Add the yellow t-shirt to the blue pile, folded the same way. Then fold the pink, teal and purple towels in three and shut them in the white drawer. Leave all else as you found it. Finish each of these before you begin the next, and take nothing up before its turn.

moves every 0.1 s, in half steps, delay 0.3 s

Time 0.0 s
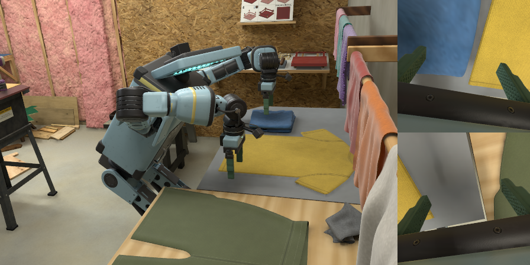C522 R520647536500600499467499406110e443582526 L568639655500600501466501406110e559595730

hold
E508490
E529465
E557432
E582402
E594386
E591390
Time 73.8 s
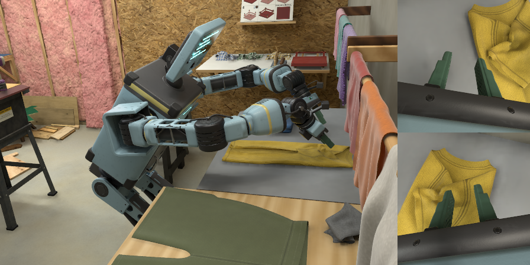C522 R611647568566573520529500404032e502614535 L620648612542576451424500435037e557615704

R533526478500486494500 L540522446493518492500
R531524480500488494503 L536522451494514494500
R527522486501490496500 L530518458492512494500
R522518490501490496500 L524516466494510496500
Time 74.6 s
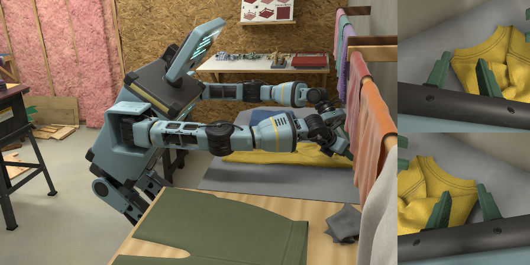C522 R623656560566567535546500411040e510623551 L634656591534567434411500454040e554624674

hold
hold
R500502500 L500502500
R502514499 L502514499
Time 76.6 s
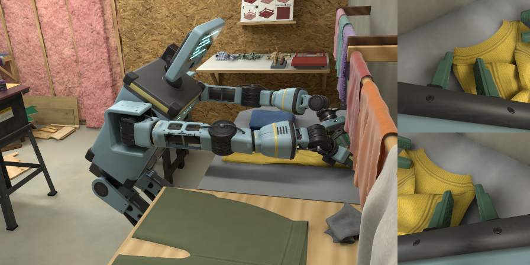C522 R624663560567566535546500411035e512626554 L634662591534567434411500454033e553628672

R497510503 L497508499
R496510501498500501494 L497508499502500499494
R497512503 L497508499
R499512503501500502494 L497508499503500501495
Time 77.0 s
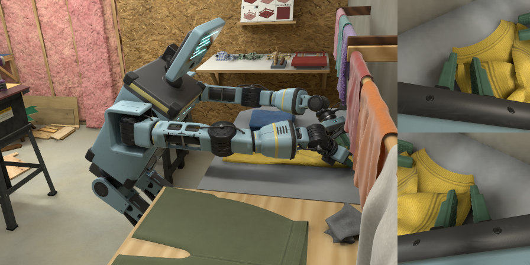C522 R623663561566566535546500411022e511626553 L633662590534567434411500454022e553628673

R497510503 L497508497
R496512501499500503497 L497508497500500500496
R497512503 L495508498500500500500
L496508499
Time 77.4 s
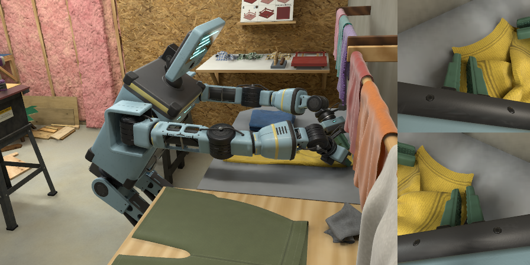C522 R623663562566566535546501411006e510627550 L633662590534567434411500454005e554628674

R497510503 L497508499
R498510505 L497510499
R497512503 L497510499
L497508499503500501495
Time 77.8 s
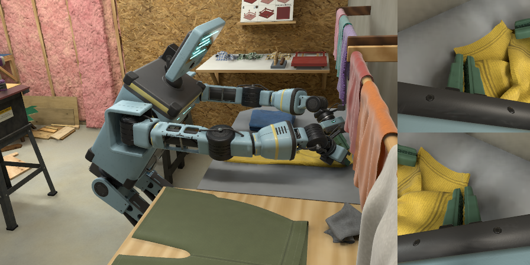C522 R623663562567566535546500411006e509628549 L632662589535566434411500454005e554629676

R498510501
hold
L500510500
hold
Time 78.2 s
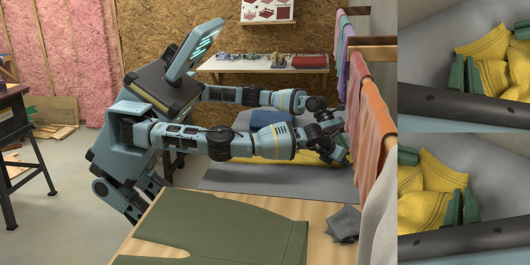C522 R622663563567566535546500411006e509628548 L631662589535567434411501454003e554629676

hold
L500510500501500502500
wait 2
R496498501499498503500 L496496499503504503500
R492484503498494505500 L492482501503506503500
R488468502498492505495 L488468502503508503500
R485458505497492503500 L485458505503508501500
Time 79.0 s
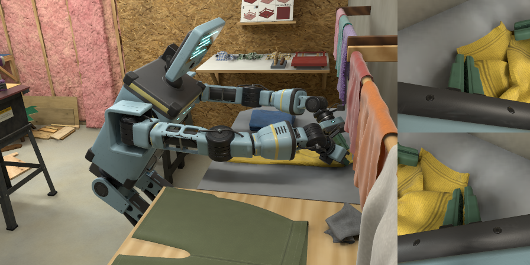C522 R622662563566567535547500412005e509628548 L631661589533568434411500455003e554628676

R482456504498492505500 L482454504504510501500
R481454507498490505500 L480454505505512502500
R478452510498488505500 L477450506506512504500
R474450509496486506500 L473448507505512502500
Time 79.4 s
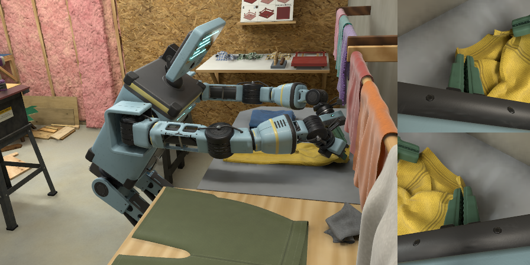C522 R619655564562569537552500414004e509623546 L628654590529569434408500460003e555624677

R470448511496486506500 L469446509505514502500
R467446509498486505500 L468448511505514502500
R463448511498486505500 L463448509505516502500
R460450514496484506500 L459450510505516502500e502470516
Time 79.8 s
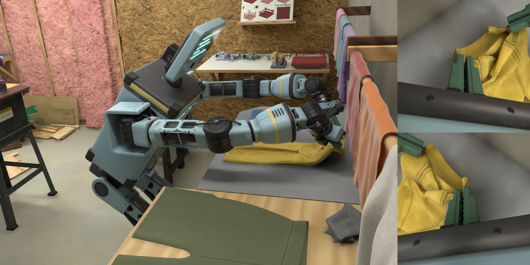C522 R613642566554573541561500421004e508617544 L622641592520573434405500470003e555618679

R457450515496484506500 L456450513507516502500e501466521
R453452517496484506500e484472480 L452450515507518502500
R450456514496482506500e482472479 L450456514507518502500
R448456516496482506500e484472480 L448454514507518502500
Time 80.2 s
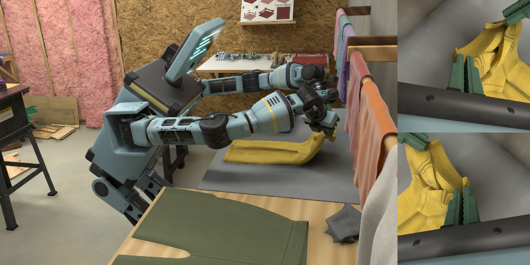C522 R605632569548576545568500427004e505612541 L614631594513575436402500480003e556612683

R447466517496484506500e482482479 L446466515507516502500
R449468518495484504500 L448468516505516502500
R447476517495482504500 L447476517507516502500
R447476517495482504500 L447474517506516500500
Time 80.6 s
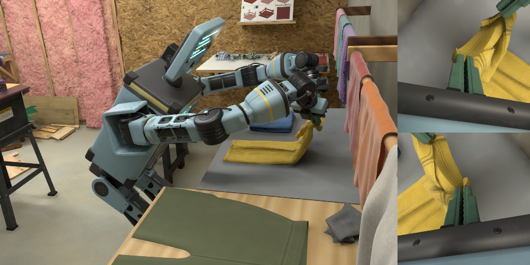C522 R594623572540579547577500436004e501606536 L603622598505579438400500492003e555607688

R448482516496484506500 L448482514506516500500
R452484515496486506500 L450484514506516500500
R454490514495488504500 L454488514504514501500
R456492513497488503500e483490483 L456490513504512501500
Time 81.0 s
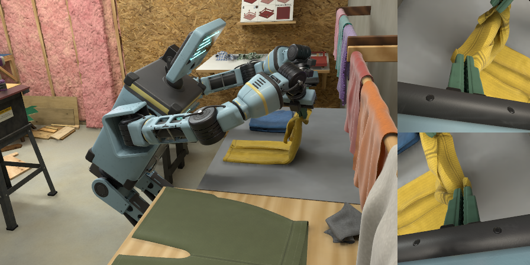C522 R583618576531582548584500445004e498604532 L591617601498581442400500504003e556605693

R462492511497488503500e487490488 L460494512504510501500
R467494509497490503500 L465496510504510501500
R481498507 L480498505
R494500502500498500500
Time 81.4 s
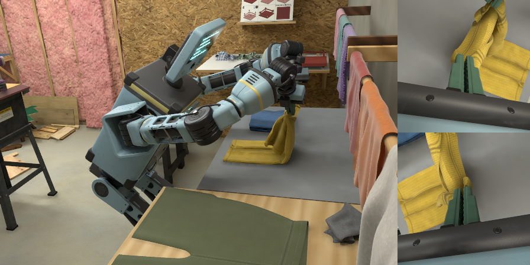C522 R573616579525584548588500453004e495603528 L582615604493583445401500512003e556604696

hold
hold
hold
hold
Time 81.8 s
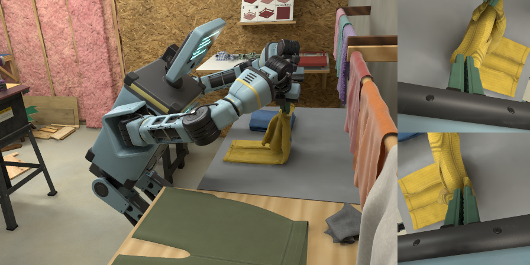C522 R571616579524584548589501455004e494603527 L579615605492584446401500515003e556604697

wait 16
R487500505498496501500 L489500504502504499500
R475500507498492501500 L475502509502508499500
R467502508498492501500 L468502511504508499500
R465504508496490501500 L466502512504510501500e498496518
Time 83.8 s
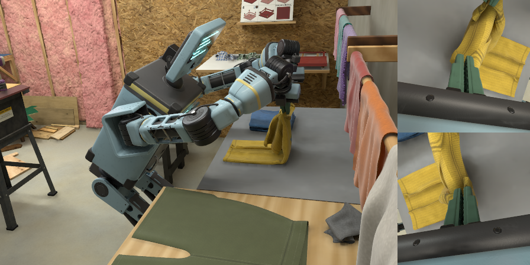C522 R570616580523585548590501456004e494603527 L578615605491584447401500516003e556604697

R462504511496488501500 L462504511504512501500
R460504512496488501500 L458506513504512499500
R457508511496488501500 L458508513506512498500
R455508512494488502500 L456508513506512498500
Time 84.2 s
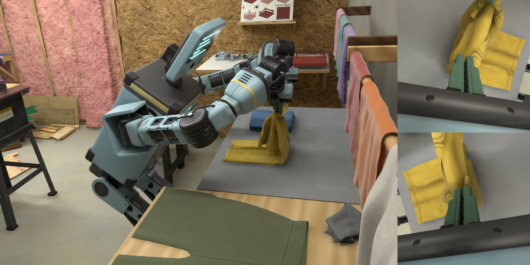C522 R563616582520586548593500462004e491603524 L571615607488586450403500523003e556604700

R453510512495486504500 L454510514506512500500
R454512514495486504500 L455512516504514501500
R454516514494486502500e485500486 L454518514504514499500
R453520512494486500500 L452522515506514498500e500506513
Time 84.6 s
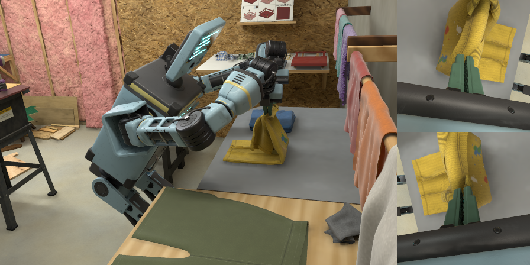C522 R553618585514588546596500471004e489605521 L561617610485588454405500531003e556605703

R452526513494484502500 L452528515506516498500e501504508
R453532512494484502500 L454532514506516498500
R456538513494484502500 L456538513506514498500
R458540513494486502500 L458538513506514498500
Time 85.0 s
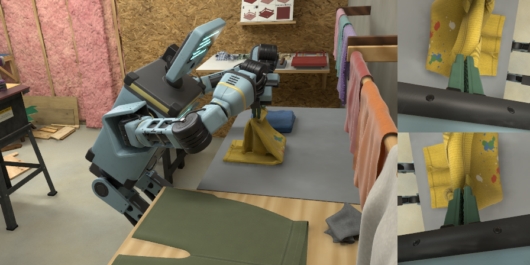C522 R541623588508590543598500482004e486605518 L550623614482590460409500542003e556607706

R460538512494486502500 L460540512506514498500
R463538511494486502500 L462540513506514498500
R465540510496486499500 L464540513506514498500
R465544510496486499500 L466542512506514498500
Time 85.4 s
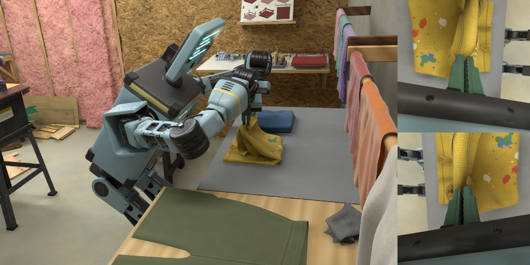C522 R534631591504591540600500491004e484609516 L542630616480591464413500550003e556610707

R468542507494486502500 L469544509505514496500e501512504
R472542506494488502500 L473544507505512496500
R475542507496488499500 L475542509506512498500
R477542506496488499500e496514495 L477542508504512499500
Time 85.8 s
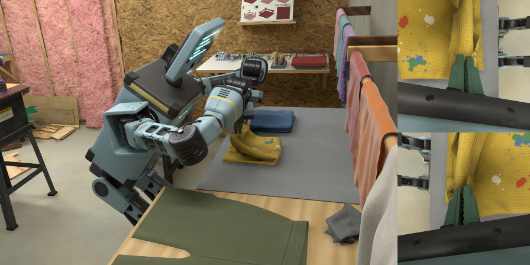C522 R526641593499593536600500503004e483613514 L534641619479593471420500559003e557614708

R480540505496490499500e497508497 L481540507503510497500
R483536506496490499500 L483538506503508497500
R487534505496492501500 L485534505504508499500
R488532502496492501500 L487534505502508499500
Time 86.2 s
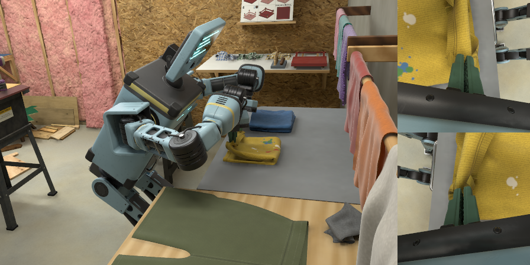C522 R521649594497594534600500509004e482617514 L530649621478594475424500565003e557618707

R488530502497492499500 L491530503501508497500
R490526501497494499500 L492524503501506497500
R494514500 L494514502502504499500
L499506503
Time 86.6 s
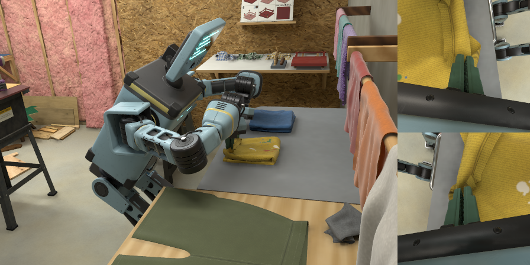C522 R518657595495595531599500516004e483620514 L527657622478595477428500570003e557621707

R500502500
hold
R500500500
hold
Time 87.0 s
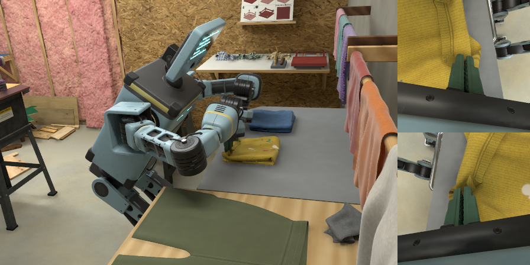C522 R518658595495595531599500516004e483621513 L526658622478595478429500570003e557622707

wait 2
R505492496499502498500 L506492500501498496500
R508482493496504495500 L511482500500496494500
R512474492495506493500 L513474500499494492500
R514472493495506491500 L516472498499492490500
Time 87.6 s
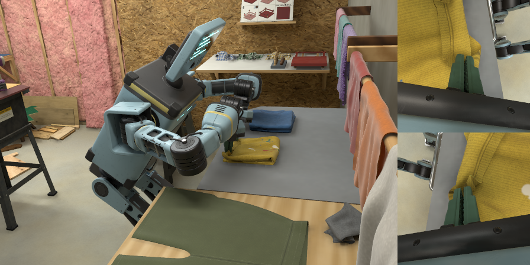C522 R518657595496595530599499516004e483620513 L527657622479595478428500570003e557622707

R518470490495508491500 L520470497499492490500e499470503
R519468489495508491500 L521468499498492488500
R521468488494508489500e499474503 L523466498498490488500
R524466489493508487500e499470504 L527464497498490488500
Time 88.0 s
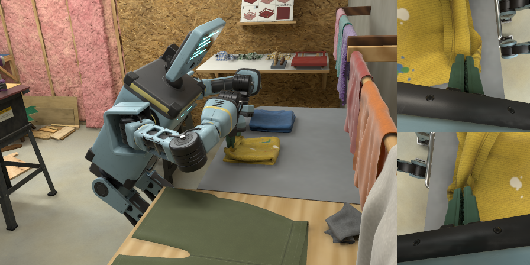C522 R521651593503596527599494511004e483616514 L530651621487596476425506566003e557617707

R530462489494506489500e501472504 L532462493498494488500
R537460489496502489500 L537460491495498487500
R542458487495500487500 L543458489495500487500
R544458487495500487500 L545456488495500487500
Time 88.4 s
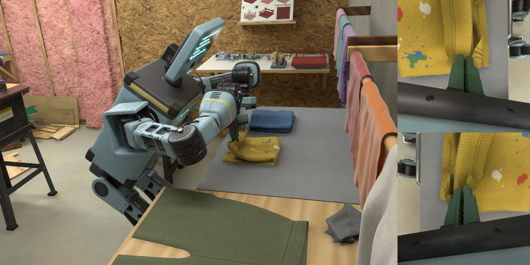C522 R527644591512597523599486505004e483611514 L536644621497596474422514561003e556611707

R542460487495500487500 L542460487495500487500
R538468489495500487500 L538466489495500487500
R527480493495500487500 L526480491495500487500
R513492495495500487500 L513494495495500487500
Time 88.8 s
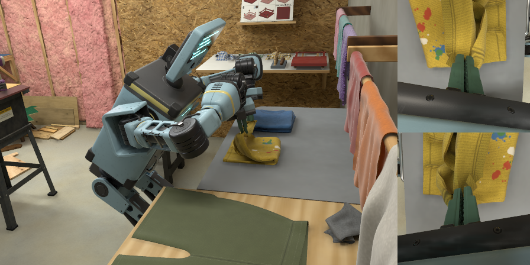C522 R536635588521596520597477506004e484607517 L545635618506595470424524560003e556607706

R496514501495500487500 L496516501497500486500
R486534503495500485500 L487532505495500485500
R480546505495500485500e484512484 L481546507495500485500
R479548505495500487500 L479550507495500487500
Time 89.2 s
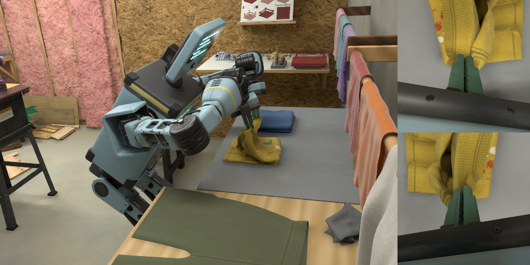C522 R539633587530594517595468506004e484606516 L548633617515593467426533559003e556606707

R479546505496500489500 L479546505496500489500
R480542505497500491500 L483540506497500491500
R482534504497500492500 L485536505499500492500e501508502
R484532503495500493500 L485532505499500492500e501504504
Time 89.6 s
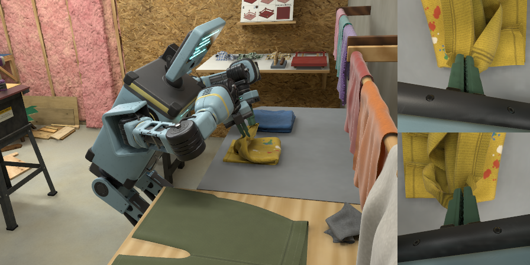C522 R535643588540591513591459508004e481610513 L544643618524590463430542558003e556610709

R484530503495500493500 L485528505497500492500
R487528505497500492500 L487526505497500492500
R489524504498500494500 L489524504498500494500
R490520501499498496500 L489522504499500496500
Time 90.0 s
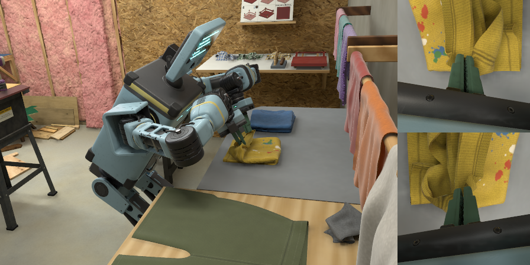C522 R531651589545589511588454509004e480613512 L541650619530588462433547557003e556612710

R494510500 L494512502
R498504501499500498500 L498504501
hold
hold
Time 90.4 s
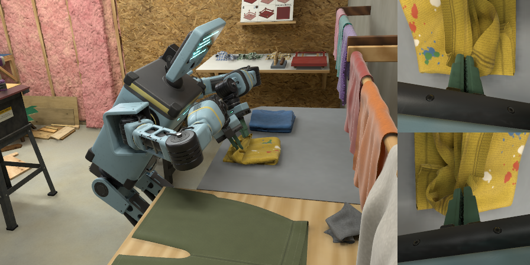C522 R529655590548587511587451510004e480615512 L539655620532586461434550556003e557614710

hold
hold
R499500498
R501500496
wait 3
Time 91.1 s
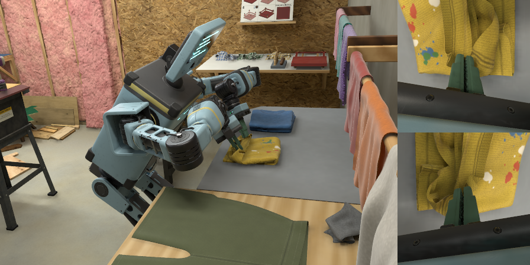C522 R529655590548587510587451510004e480616512 L539655620532586461434550556003e557614710

hold
R500502500503504501510 L500500500498496501510
R498502501503508503500 L500500500499494503500
R498500501505508502500 L500502500498492505500
R498500501507508502509 L498502501496490506510
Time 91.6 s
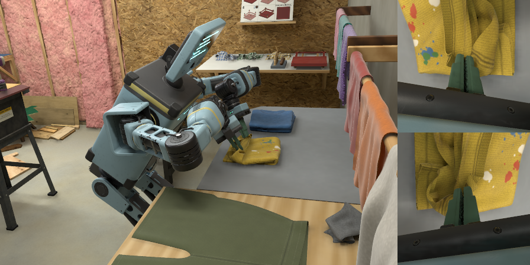C522 R529655590548587510587451508013e480616511 L539655620532586461433550555005e557614710

R498502501508510504500 L498502501496490508500
R496502501508512506505 L496502501497490510504
R492504503508510510500 L493506505500492513500
R486506503507506514500 L488508508503494516500
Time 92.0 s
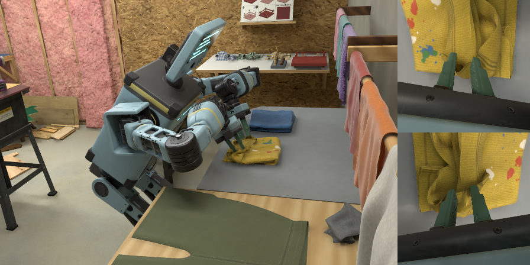C522 R529655590547588511588453500023e479616511 L538655620531587461428548550023e557615710

R473508503509502520500e492498494 L477508514505496521500
R461510503509502525500 L467510520507500525500
R453510504509500526500 L458510525509500526500
R450510507510500528500 L456512526510500528500
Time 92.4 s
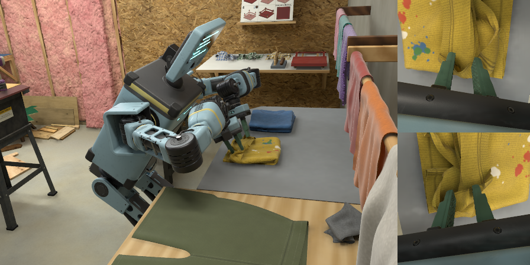C522 R525657590536592516593465492028e479617511 L534656622520591464419536547027e557617711

R448510508510500528500 L454510527510500528500
R450506507510500528500 L456506526510500528500
R466496501507500521500 L473496520507500521500
R485484493504500511500 L492484513504500511500
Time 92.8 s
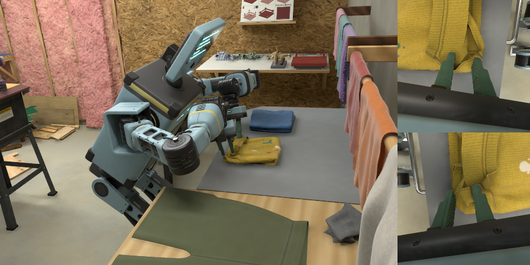C522 R513659592516596522598485490028e477618510 L525659628501596471414515548027e556619713

R495466487 L504466511e496474514
R499452485 L508450512
R504450486 L512448511
R509456482499500498497 L517456511499500498497
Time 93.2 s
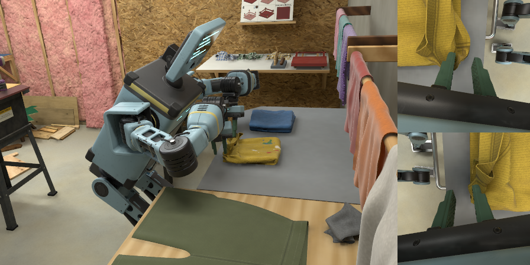C522 R510653590509596525599493490028e475617508 L523653631494596474413508549027e556618715

R518460479499500496500e490478497 L528460507499502496500
R527466474498500494497e491480499 L539466503498500494500
R537470472498500494500e496486499 L546470499498500494500
R541474471498500494500 L548474498498500494496
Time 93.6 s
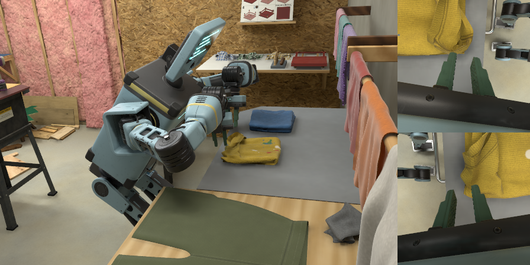C522 R512645587511596525599492490025e473613508 L527645633495596473413509549024e555613718

R539478473 L547478496498500494500
R534482477499500496500 L543482495
R523488486 L527488499
hold
